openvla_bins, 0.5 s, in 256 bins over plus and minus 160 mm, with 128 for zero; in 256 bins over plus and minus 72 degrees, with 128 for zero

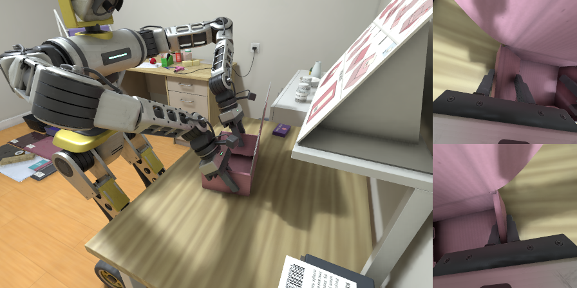R 53 118 655, 55 78 30, -27 50 -82, 9. L 92 -12 810, 39 90 22, -33 36 -87, 43. Base. Camera 473, -1 -85 -52

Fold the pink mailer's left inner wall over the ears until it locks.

128 128 128 128 128 128 19 139 140 138 137 130 110 81 128 128 128
